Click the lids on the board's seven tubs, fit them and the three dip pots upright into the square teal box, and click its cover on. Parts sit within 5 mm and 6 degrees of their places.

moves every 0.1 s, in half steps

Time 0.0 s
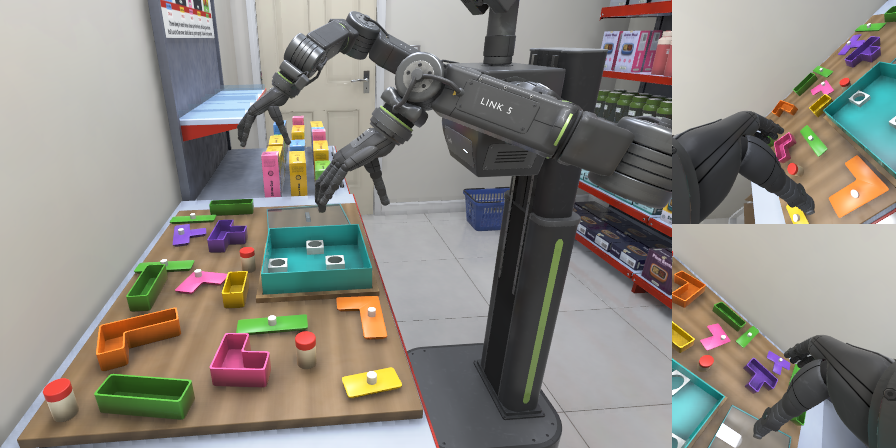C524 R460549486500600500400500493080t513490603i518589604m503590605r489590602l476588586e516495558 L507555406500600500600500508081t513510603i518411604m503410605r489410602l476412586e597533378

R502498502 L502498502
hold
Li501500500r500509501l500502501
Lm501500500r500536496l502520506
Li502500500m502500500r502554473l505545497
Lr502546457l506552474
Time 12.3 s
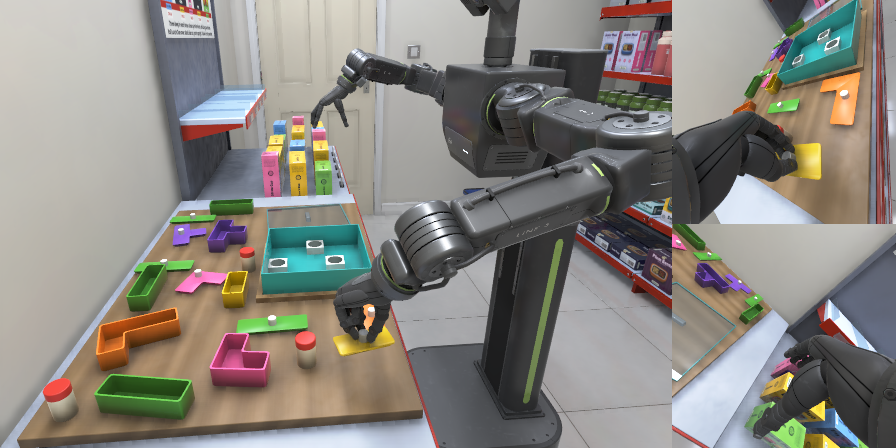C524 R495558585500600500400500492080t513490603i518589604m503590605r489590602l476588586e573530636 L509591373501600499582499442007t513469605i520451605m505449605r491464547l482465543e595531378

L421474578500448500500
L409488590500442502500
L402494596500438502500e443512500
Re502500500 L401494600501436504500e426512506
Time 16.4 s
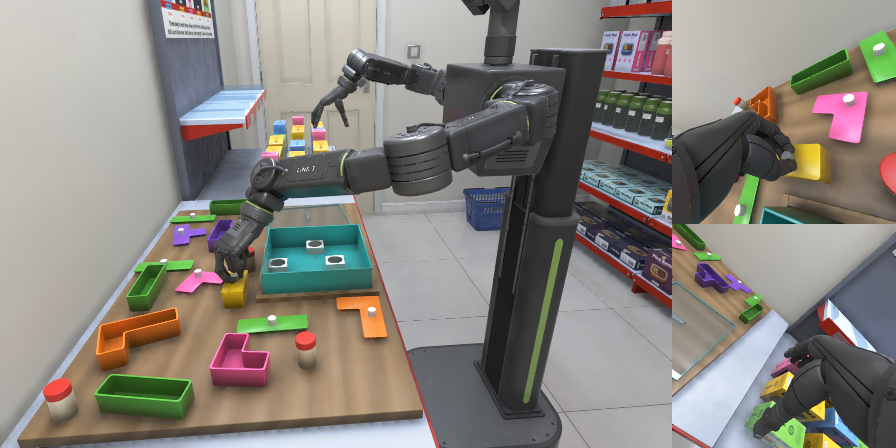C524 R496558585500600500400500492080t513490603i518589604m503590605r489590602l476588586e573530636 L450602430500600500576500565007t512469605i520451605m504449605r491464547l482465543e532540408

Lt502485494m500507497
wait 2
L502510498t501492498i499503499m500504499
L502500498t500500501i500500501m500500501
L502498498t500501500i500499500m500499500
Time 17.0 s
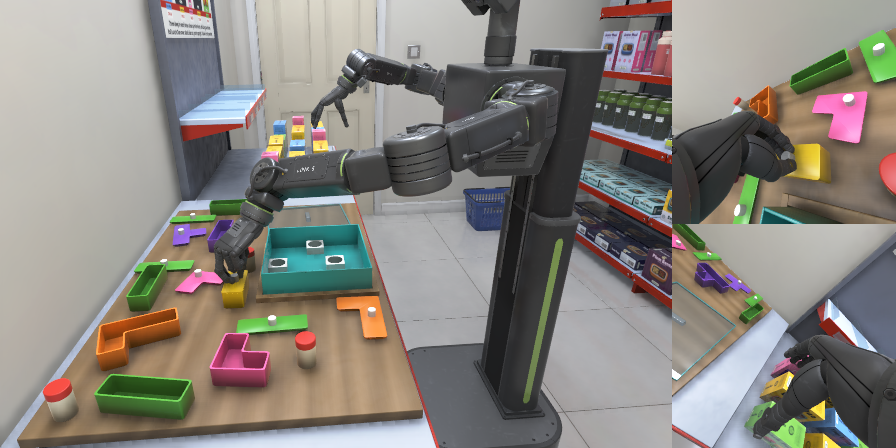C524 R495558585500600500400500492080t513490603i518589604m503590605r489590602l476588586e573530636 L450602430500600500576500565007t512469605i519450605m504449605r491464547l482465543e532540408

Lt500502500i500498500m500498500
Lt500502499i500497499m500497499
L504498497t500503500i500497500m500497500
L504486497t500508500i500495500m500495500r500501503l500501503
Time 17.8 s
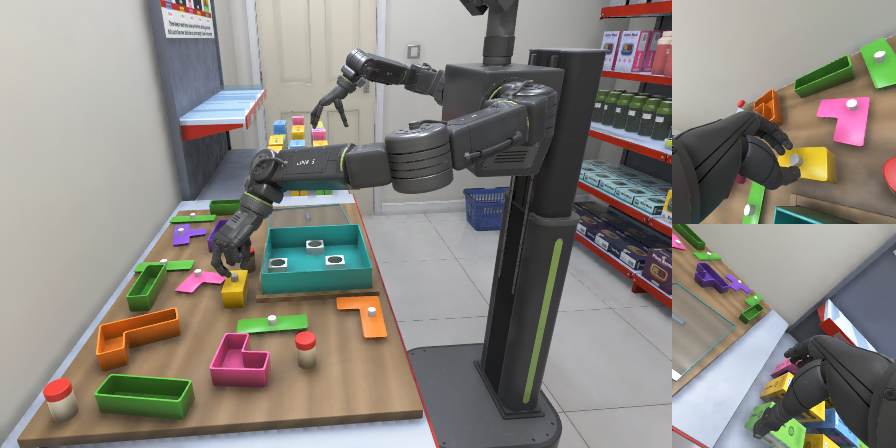C524 R495558585500600500400500492080t513490603i518589604m503590605r489590602l476588586e574530636 L450597430500600500577500564024t513479604i520443605m505442605r491465551l482467546e533538406

L540458452500528500500r500501504e552472441
L561470425500544500500r500500502l500500501
L576486408502556500500r500500502
L583504401502560500500
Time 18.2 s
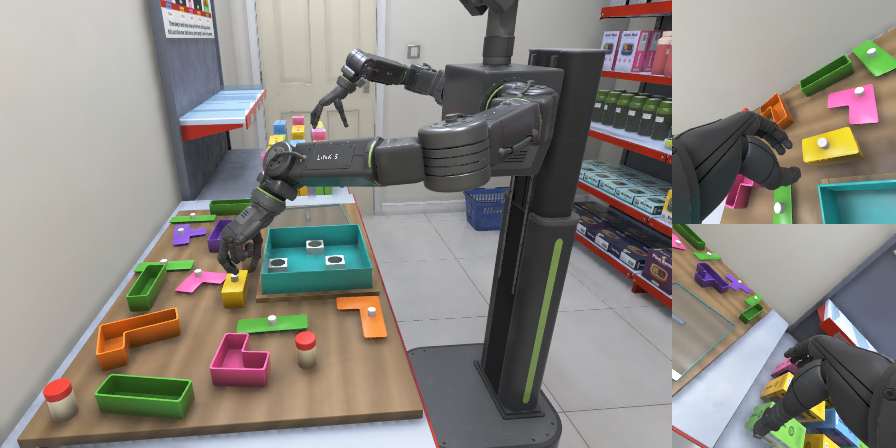C524 R495558585500600500400500492080t513490603i518589604m503590605r489590602l476588586e574530636 L459591419500600499589500546024t513479604i520442605m505442605r491466555l482467549e546534394

L580522406502556500500l501500501
L563544425500544502500
L543560449500532502500
L525558471500518500500
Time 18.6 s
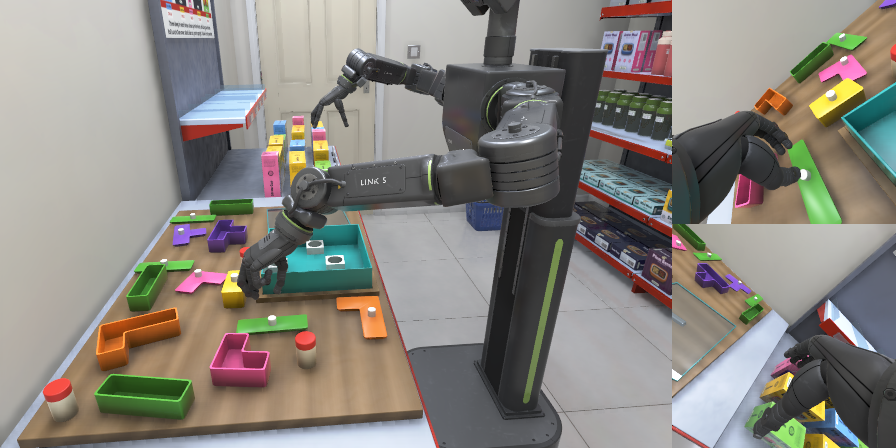C524 R495558585500600500400500492080t513490603i518589604m503590605r489590602l476588586e574530636 L470597406499600500598501519024t513479604i520442605m505442605r491466556l482467550e562536384

L512546488
L506526497
hold
hold
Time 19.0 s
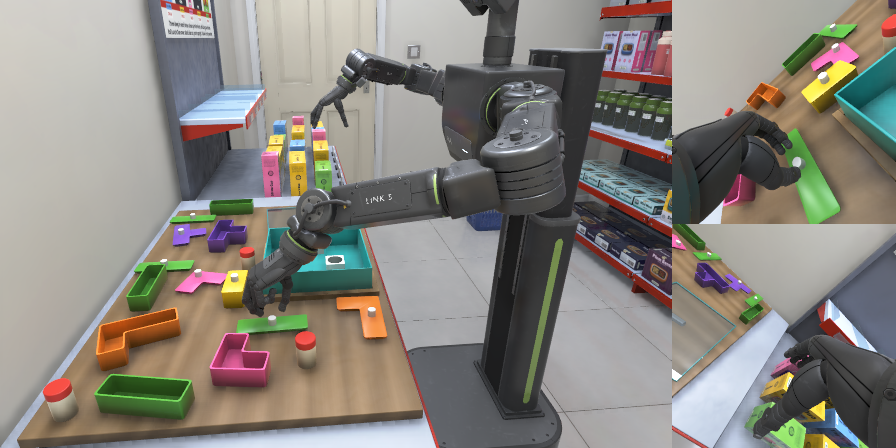C524 R495558585500600500400500492080t513490603i518589604m503590605r489590602l476588586e573530636 L471603404500600500599500516024t513479604i520442605m505442605r491466556l482467550e563537384

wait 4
L500498500
hold
hold
hold
L502508502
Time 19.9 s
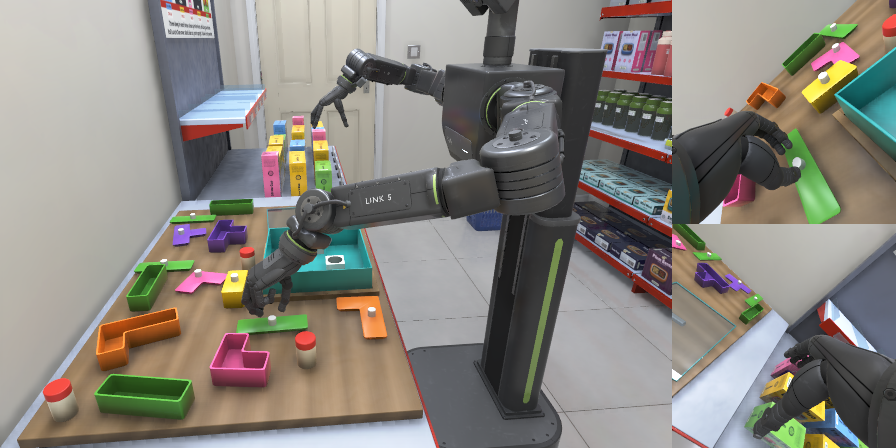C524 R495558585500600500400500492080t513490603i518589604m503590605r489590602l476588586e573530636 L471603404500600500599500516024t513479604i520442605m505442605r491466556l482467550e562538384

L503520504
L502528502
L502528502t500497500i500503500m500503500
L502520502t500495500i500505500m500505500
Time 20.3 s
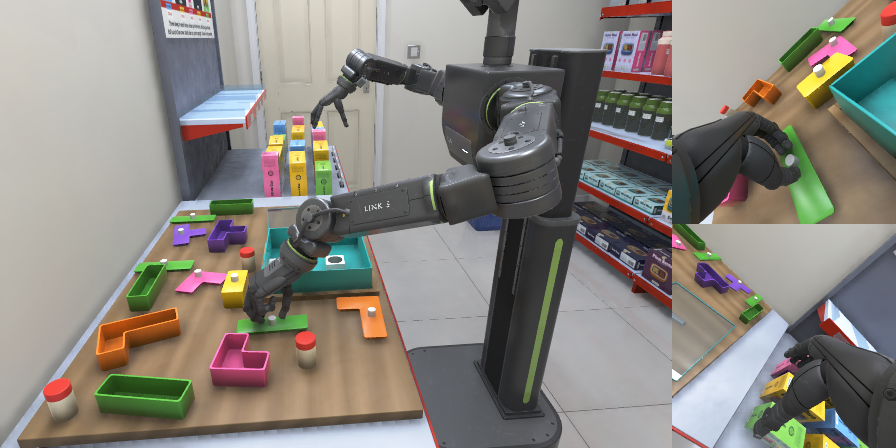C524 R495558585500600500400500492080t513490603i518589604m503590605r489590602l476588586e573530636 L471608405500600500599500516022t513478604i520444605m505443605r491466556l482467550e562539385

Lt500495500m500505500
Lt500496500i500505500m500505500
Lt500496500i500505500m500505500
Lt500496500i500505500m500505500
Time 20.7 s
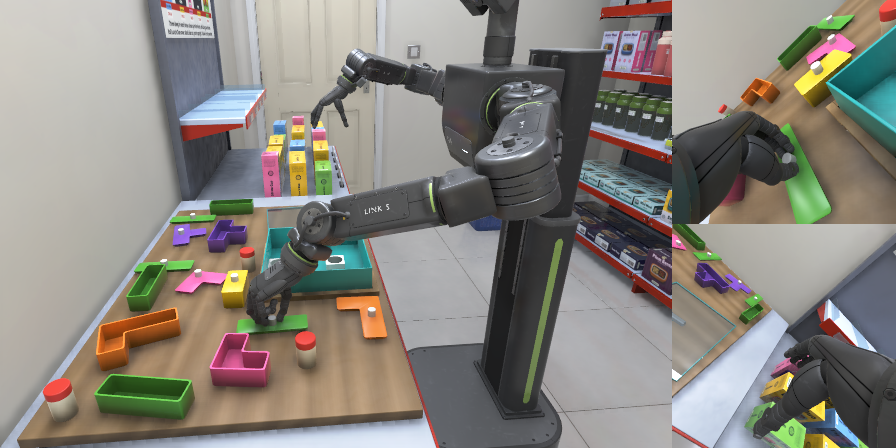C524 R495558585500600500400500492080t513490603i518589604m503590605r489590602l476588586e574530636 L471609405500600500599500516011t513473605i520450605m505449606r491466556l482467550e561539385

Lt500496500i500505500m500506500
Lt500501500i500505500m500500499
Li500506500
Lt500494498i500502499m500504498
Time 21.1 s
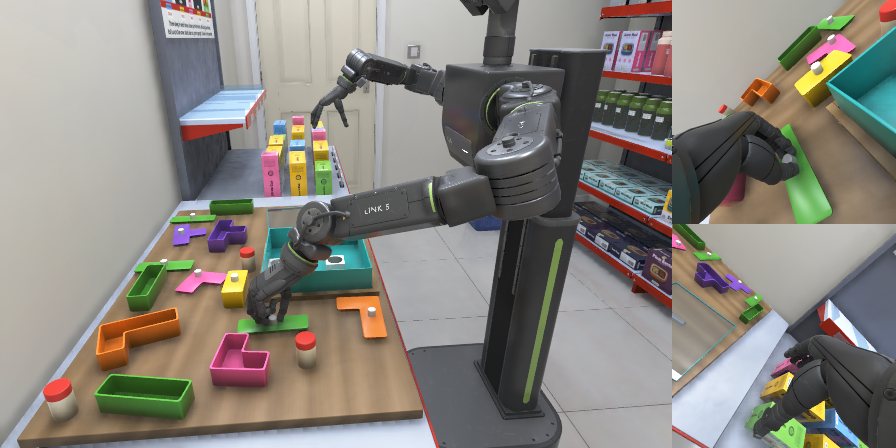C524 R495558585500600500400500492080t513490603i518589604m503590605r489590602l476588586e574530636 L471609405500600500599500516010t513474605i520454606m505450605r491466556l482467550e561539385

Lt501487496i499503498m500507498r500500498l500500499
Ll500500498
L502496500t501487496i499503498r500500497
L502486500t501487496i499504498m499507497l501500498e496492501
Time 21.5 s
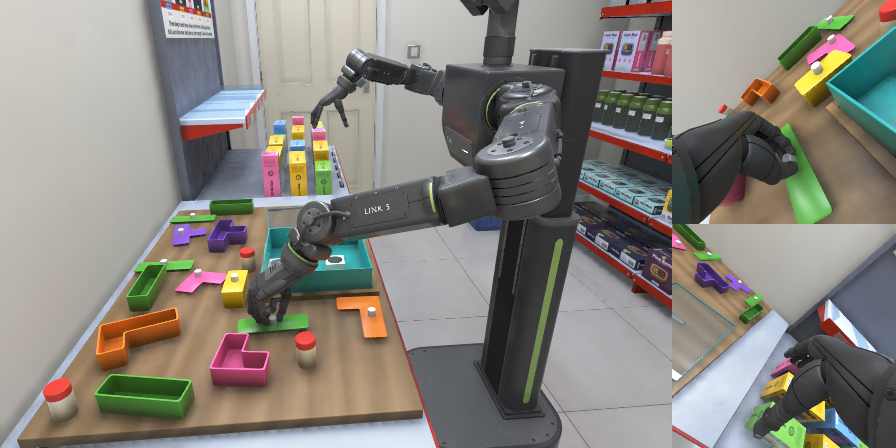C524 R495558585500600500400500492080t513490603i518589604m503590605r489590602l476588586e573530636 L471609405500600500599500516007t513472604i520454605m506451606r491466553l482467548e561539385

L502470500500498500500r500500498l501500498e502484498
L502444500m499508497r500500498e507474495
L502420498500496500500r500500498l500500498
L498408490500488500500
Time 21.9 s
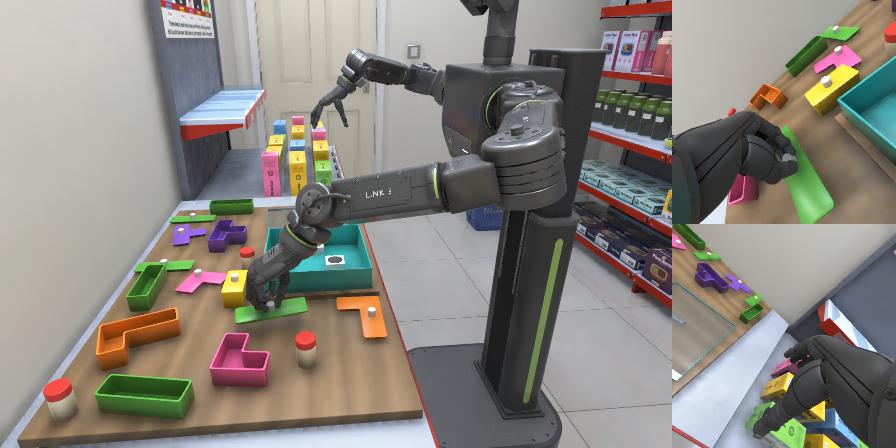C524 R495558585500600500400500492080t513490603i518589604m503590605r489590602l476588586e574530636 L471599404500600500598500518007t513471604i520454605m505451606r492466551l482467546e563536384

L497414482500476500500i499505498m500508496r500500498l500500498
L494438469500456500500t500486495i499506498m500509495r500500498
L490462459500440500500t500485495m500510495l500499498
L489484451500428500500t500484494r500499498
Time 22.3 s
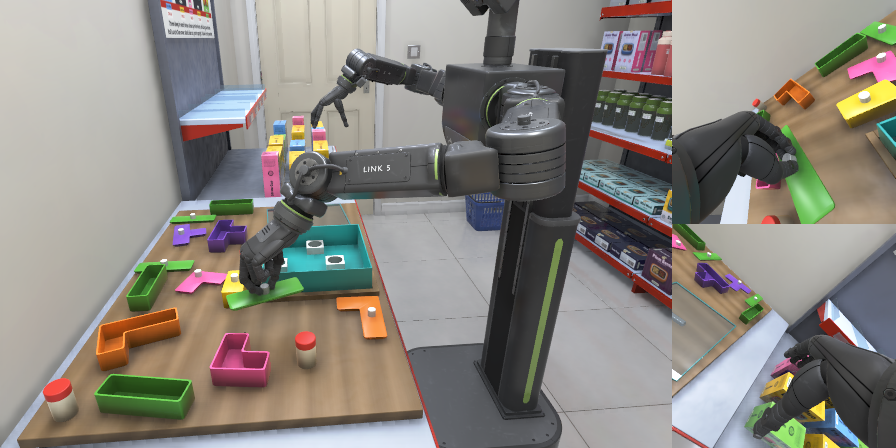C524 R495558585500600500400500492080t513490603i518589604m503590605r489590602l476588586e573530636 L469589399500600500591500542006t513472604i520454605m506451606r492466549l482466544e563533384

L486494448500422500500
L488498447498424500500l500499499
L489498453498430500500
L493498465498446500500
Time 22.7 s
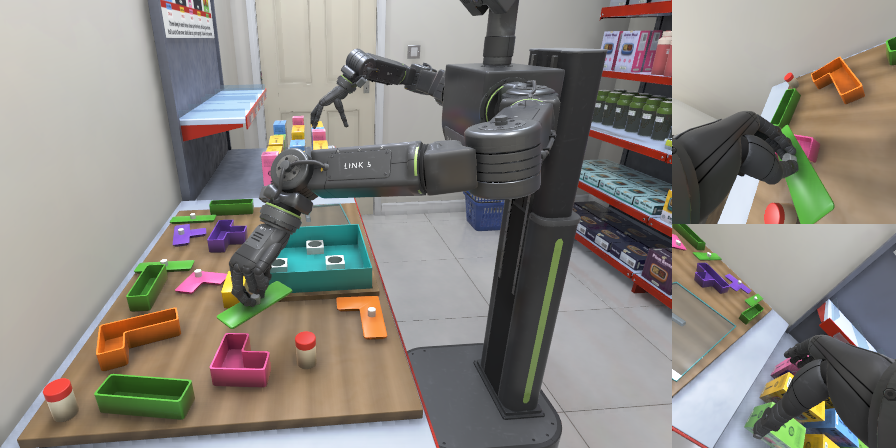C524 R495558585500600500400500492080t513490603i518589604m503590605r489590602l476588586e573530636 L467589391500600500565500576006t514471604i520454605m506451606r492466548l482465543e556534387

L495498474498462500500t500484495m499511495r500499499e472496515
hold
L499500494498490500500t500489497i499503499m499509496
Lr500499499
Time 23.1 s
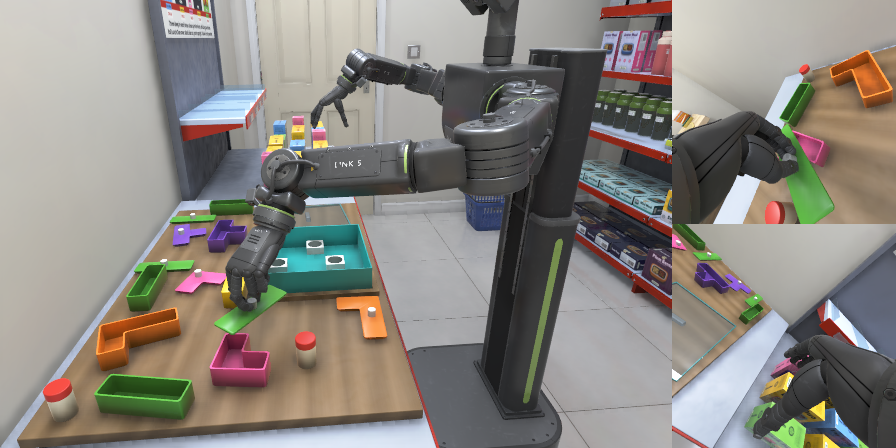C524 R495558585500600500400500492080t513490603i518589604m503590605r489590602l476588586e574530636 L467589388500600500555500584007t513472605i520454605m506451606r492465547l482465542e553533389

L502500500
hold
hold
B500500498
B500500490
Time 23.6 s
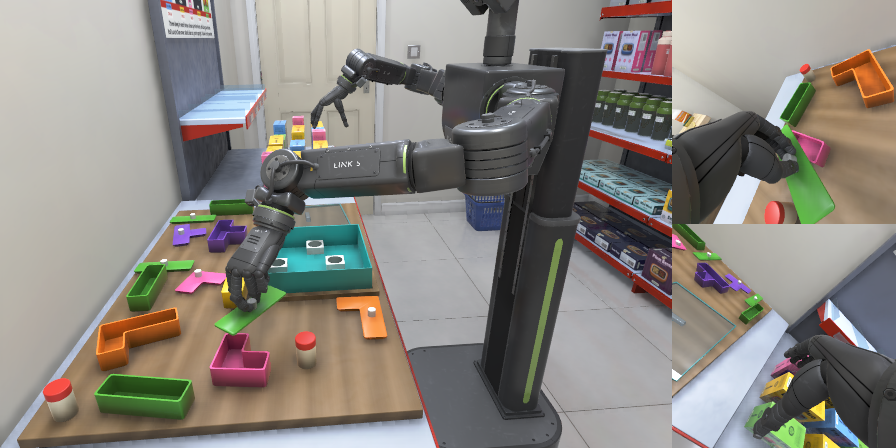C524 R495558585500600500400500493080t513490603i518589604m503590605r489590602l476588586e574530636 L466589388500600499555501584007t513472605i520454605m506451606r492464547l482465542e553533389

B501499479
B501498469
B501498459
B501498450
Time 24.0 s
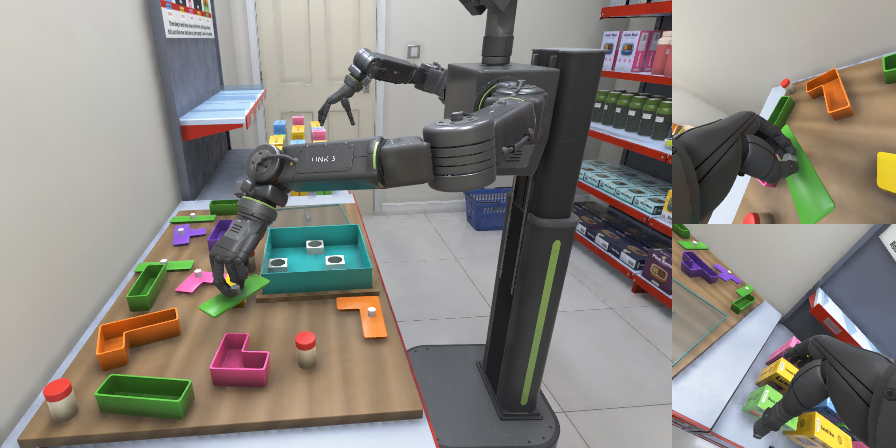C524 R502558595500600500400500502080t513490603i518589604m503590605r489590602l476588586e585530639 L456589402500600499562500578007t513472605i520454605m506451606r492464547l482465542e542533395

B502497442
B502497435
B502497429
B502496425
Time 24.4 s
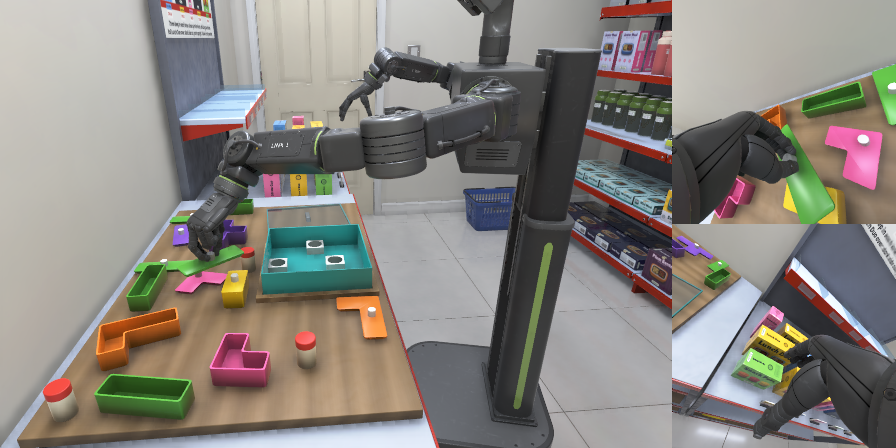C524 R517558612500600500402500518080t513490603i518589604m503590605r489590602l476588586e610530642 L439589429500600499574500567007t513472605i520454605m506451606r492464547l482465542e520533410

B502496422
B502496421
B502496421
B503496424
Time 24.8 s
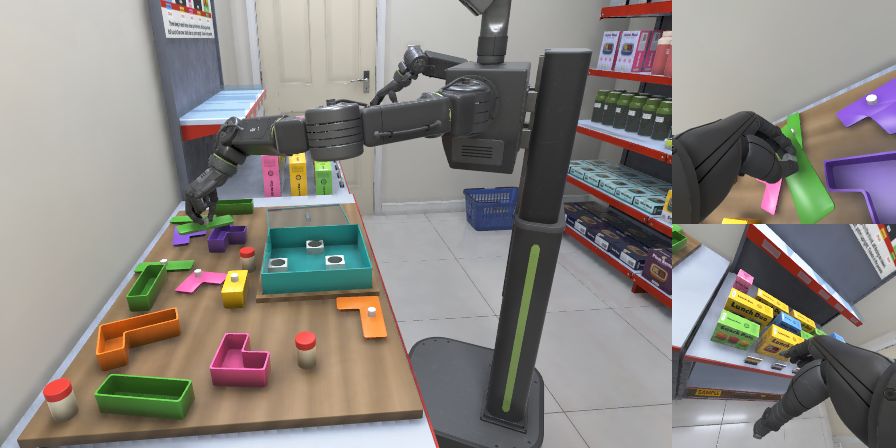C524 R546558634500600500410500543080t513490603i518589604m503590605r489590602l476588586e640530639 L423589478500600499589500545007t514472605i520454605m506451606r492464547l482465542e498533435

Li499503499m499510495 B502497427
B502497432
B502497439
B502497447
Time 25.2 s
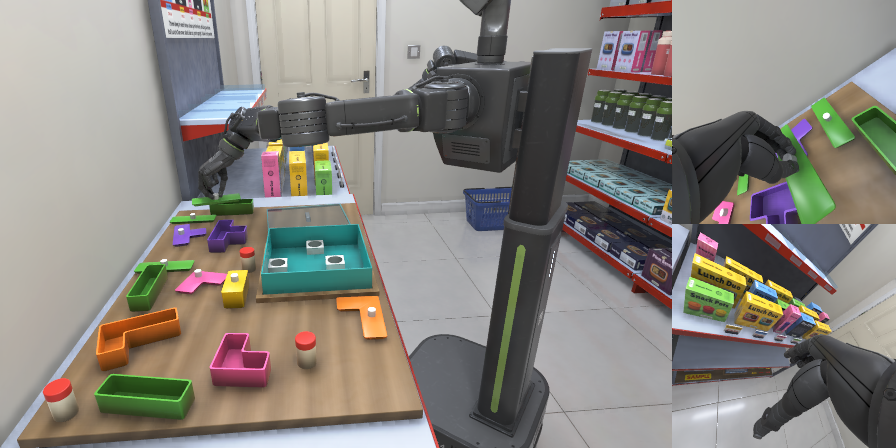C524 R573558645500600500421500561080t513490603i518589604m503590605r489590602l476588586e665530630 L420589518500600499597501526007t514472605i520454605m506451606r492464547l482465542e484533460

B501498455
B501499464
B501499474
Lt499487496 B500499486
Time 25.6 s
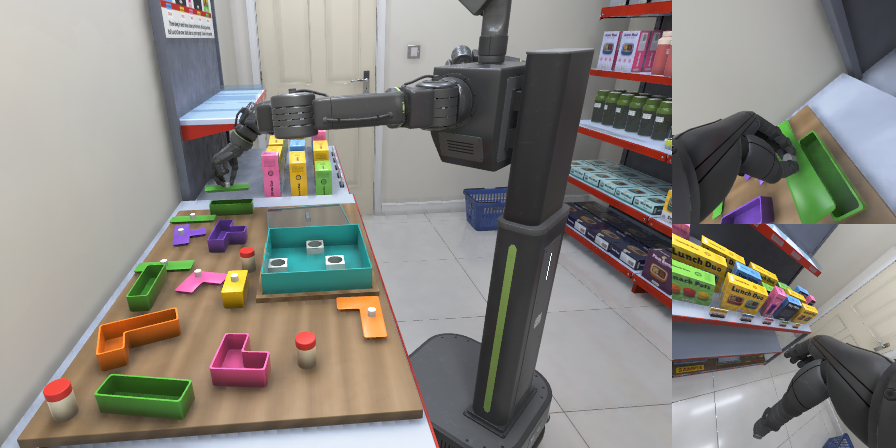C524 R587558648500600500428500569080t513490603i518589604m503590605r489590602l476588586e678530623 L421589538499600499599501515007t514472605i520454605m506451606r492464547l482465542e479533475

Lm498510495
hold
Lt500486495m499511494
hold
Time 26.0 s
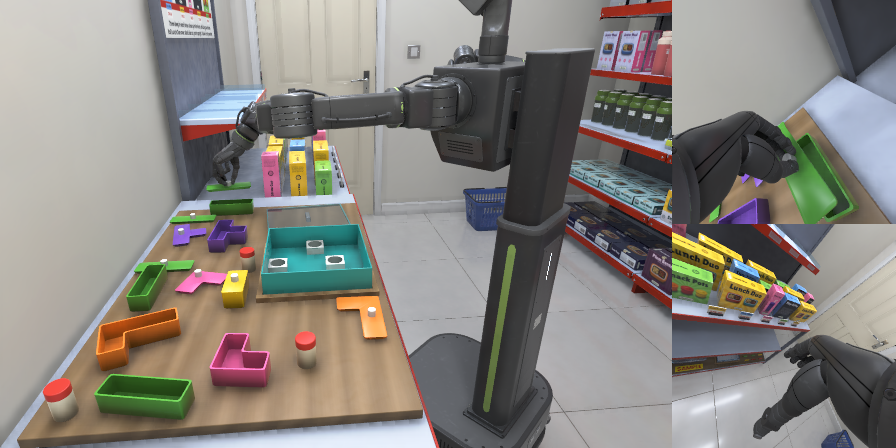C524 R589558648500600500429500570080t513490603i518589604m503590605r489590602l476588586e679530623 L422589541500600500599501514006t514472605i520454605m505452605r492464547l482465542e479533476

hold
Lt499486495
hold
hold
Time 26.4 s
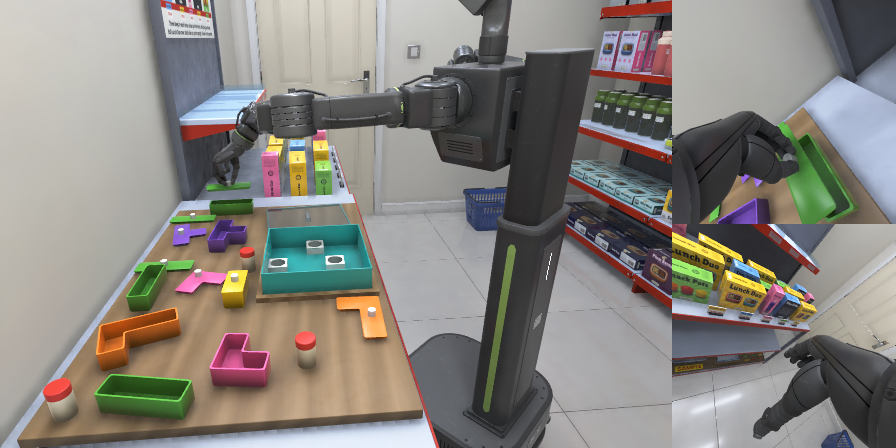C524 R589558648500600500429500570080t513490603i518589604m503590605r489590602l476588586e679530623 L422589541500600500599501514007t514472605i520454605m507452605r492464547l482465542e479533476

hold
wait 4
L502506500498502500500
L501516504498506500500
L501534508496510499500
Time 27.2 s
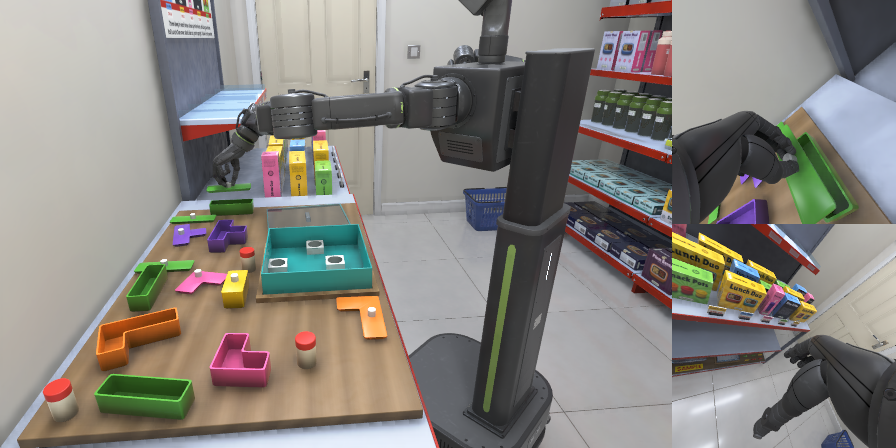C524 R589558648500600500429500570080t513490603i518589604m503590605r489590602l476588586e679530623 L422591541500600499599501512007t514472605i520454605m507452605r492464547l482465542e479534477

L500544510494512499500
L500542510494512499500
L500534508494510501500
L501518504
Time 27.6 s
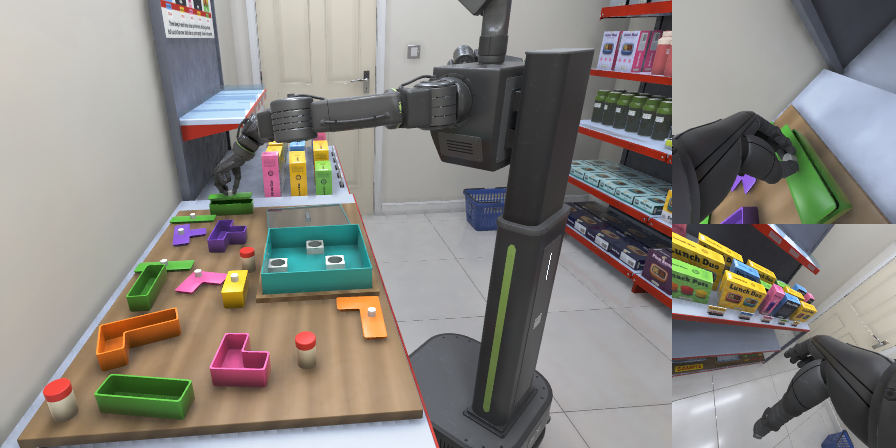C524 R589558648500600500429500570080t513490603i518589604m503590605r489590602l476588586e679530623 L421597543500600495600501505007t514472605i520454605m507452605r492464547l482465542e478536479

hold
L502502500
hold
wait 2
L502502498504500501500
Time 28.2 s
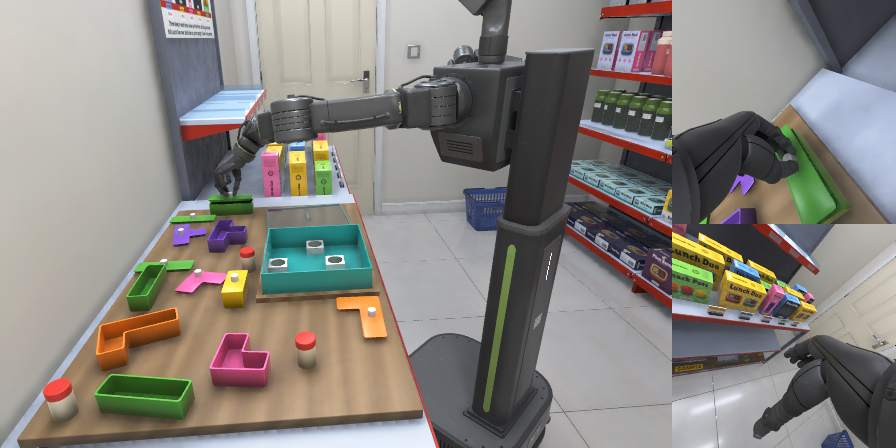C524 R589558648500600500429500570080t513490603i518589604m503590605r489590602l476588586e679530623 L421598543499600494600501505007t514472605i520454605m507452605r492464547l482465542e478537480

L503506495508500500500
L503508495508500500500
L501508496
L500510498
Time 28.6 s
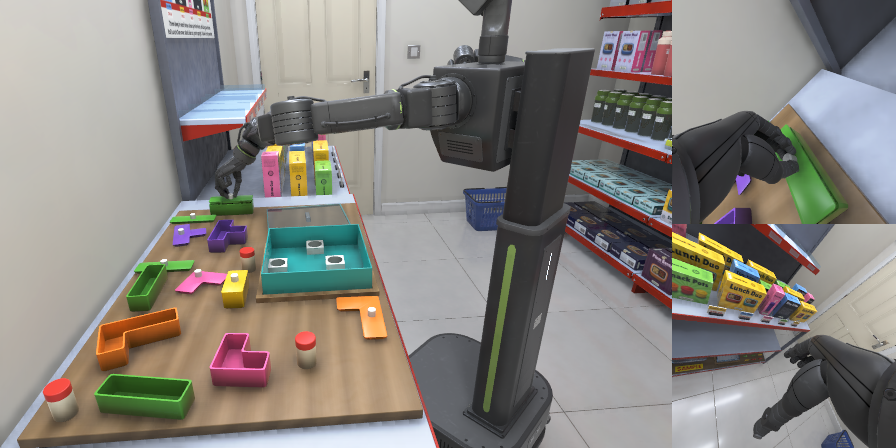C524 R589558648500600500429500570080t513490603i518589604m503590605r489590602l476588586e679530623 L422599543499600498600501505007t514472605i520454605m507452605r492464547l482465542e479537478

L500510498
L502512500
L502512498
L502514498
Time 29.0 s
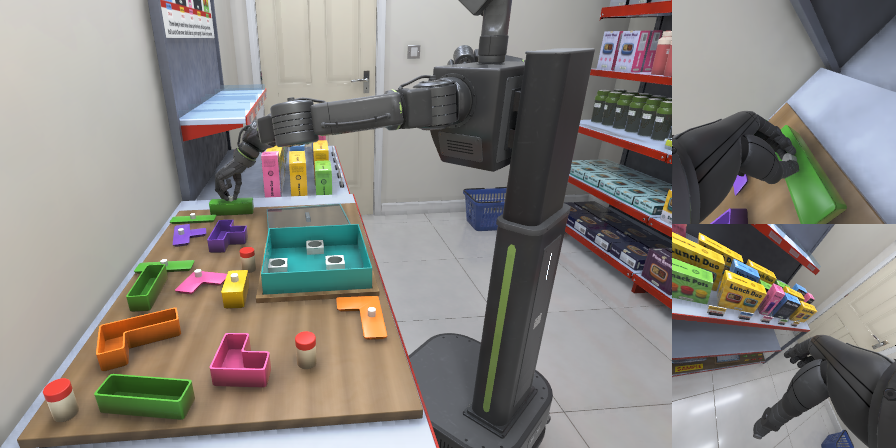C524 R589558648500600500429500570080t513490603i518589604m503590605r489590602l476588586e679530623 L421601543499600499600501505007t514472605i520454605m507452605r492464547l482465542e479538478

L502516498t498484495m498512494
L502520498
L502524498
Lt499485495
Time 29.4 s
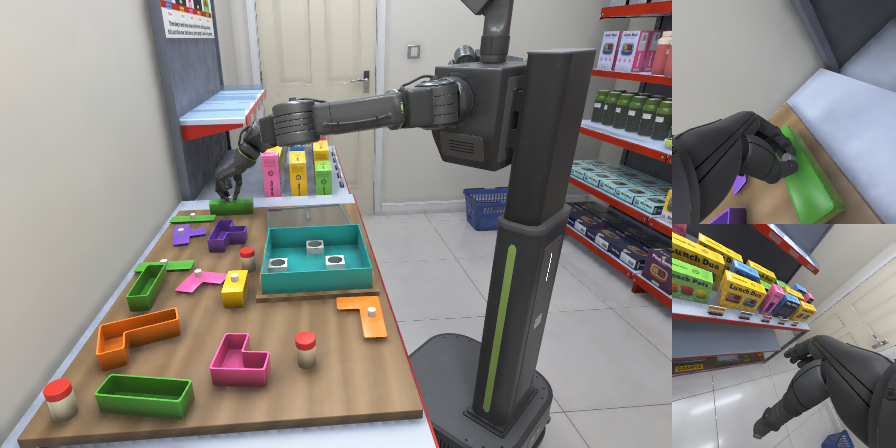C524 R589558648500600500429500570080t513490603i518589604m503590605r489590602l476588586e679530623 L422602543499600499600501505006t513471604i520454605m506451605r492464547l482465542e479538479

Lt501484494i498507497m499509496
hold
L499522496
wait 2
L499510496t501492498i499503499m500505499
L499502496t500499500i500500501m500501500
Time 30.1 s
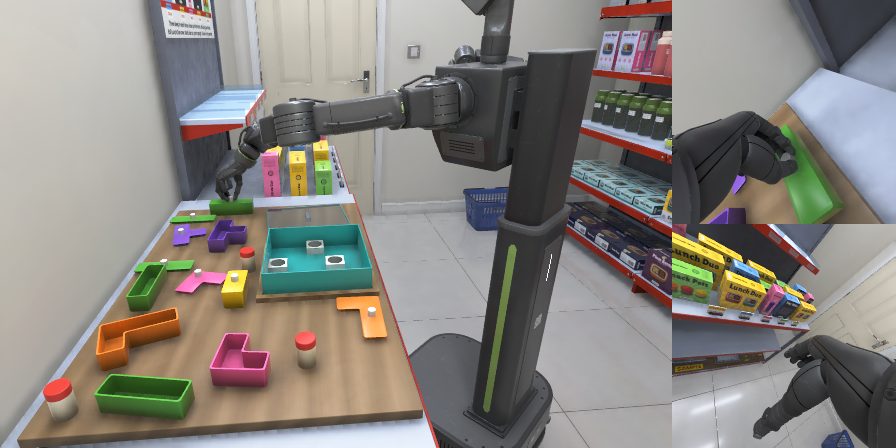C524 R589558648500600500429500570080t513490603i518589604m503590605r489590602l476588586e679530623 L422602543499600499600501505006t513471604i520454605m505450605r492464547l482465542e479539479

L499500496t500501500i500499500m500499500
Lt500502500i500498500m500498500
L501500496t500502500i500497500m500497500
L501498496t500503500i500497500m500497500
